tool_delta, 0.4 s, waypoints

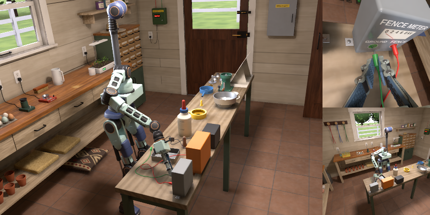R -15 1020 1412, 29 70 -65, -34 -56 -75, 13. Base. Camera 1078, -3 40 92, 100 7 0

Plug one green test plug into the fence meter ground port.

R509500503501500498487
